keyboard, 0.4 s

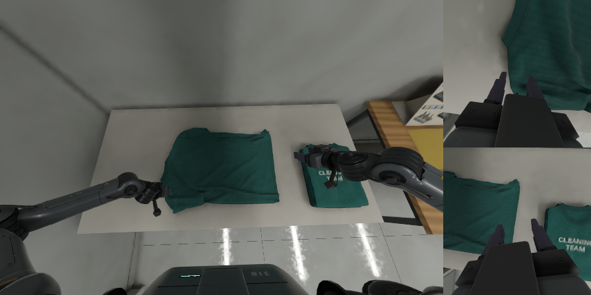R 349 591 204, -14 86 48, 96 -1 29, 59. L -302 822 63, -1 100 9, 100 0 8, 45. Base. Camera 865, 0 93 36, 100 0 0

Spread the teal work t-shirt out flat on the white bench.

L> a1 f21 w2 q8
